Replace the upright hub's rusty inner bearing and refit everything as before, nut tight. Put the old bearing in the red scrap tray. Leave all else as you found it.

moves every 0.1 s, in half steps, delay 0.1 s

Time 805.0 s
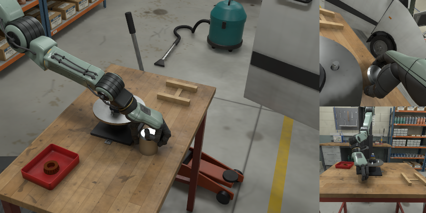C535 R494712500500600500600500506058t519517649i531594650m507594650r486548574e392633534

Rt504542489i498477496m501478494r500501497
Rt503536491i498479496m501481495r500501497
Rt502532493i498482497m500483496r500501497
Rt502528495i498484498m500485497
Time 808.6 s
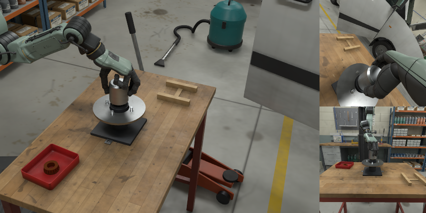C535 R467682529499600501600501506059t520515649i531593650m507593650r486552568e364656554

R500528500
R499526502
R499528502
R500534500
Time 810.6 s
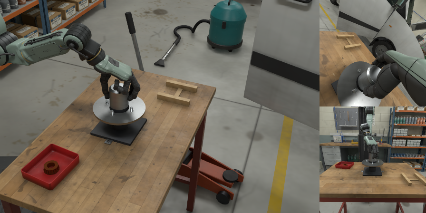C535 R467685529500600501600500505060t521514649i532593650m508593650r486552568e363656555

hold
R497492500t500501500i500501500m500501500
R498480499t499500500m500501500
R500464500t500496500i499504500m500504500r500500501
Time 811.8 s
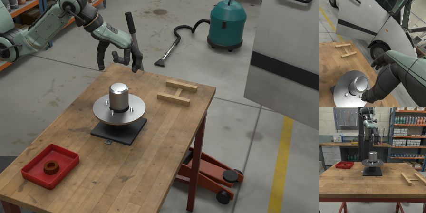C535 R467652529500600501600500505091t519501649i531610650m508610650r486548579e376649549

R500478500r500500501
hold
hold
R500500500
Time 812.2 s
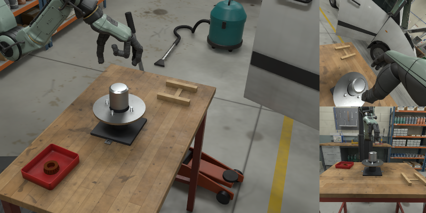C535 R467650529500600501600500505091t519501649i531610650m508610650r486548580e378648548

hold
hold
hold
hold
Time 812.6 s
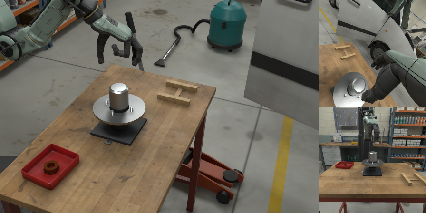C535 R467649529500600501600500505091t519501649i531610650m508610650r486548580e378648548

hold
hold
hold
hold
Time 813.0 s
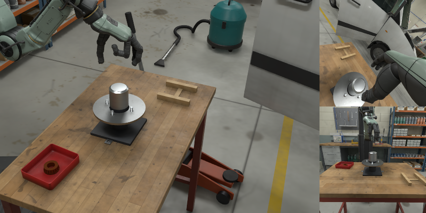C535 R467649529500600501600500505091t519501649i531610650m508610650r486548580e378648548

done
